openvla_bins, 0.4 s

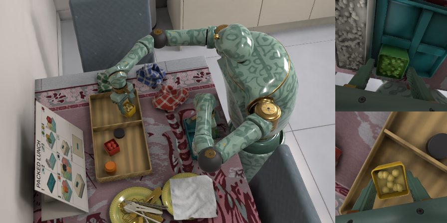R -192 -17 2007, 16 69 70, -59 64 -49, 54. L 200 82 1924, 22 57 79, -17 -78 61, 63. Base. Camera 1629, -1 -61 -79

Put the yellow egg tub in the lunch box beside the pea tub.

134 114 105 128 125 124 113 125 116 105 128 127 129 147 128 128 128
